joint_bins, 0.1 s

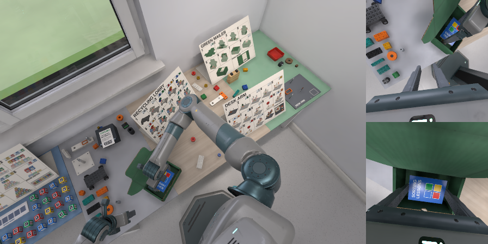R joints 68 27 -101 116 62 -80 91, 447 -73 64, 0 0 -100, 5 -100 0, 119. L joints 86 46 -106 128 77 -65 41, 462 153 182, 1 -21 -98, -67 -72 15, 40. Torso joints 737. Base. Camera 181 -47 1197, 29 -31 -91, -84 -54 -8

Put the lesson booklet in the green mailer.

128 128 128 128 128 128 128 255 128 128 128 128 128 128 128 80 128 128 128 128
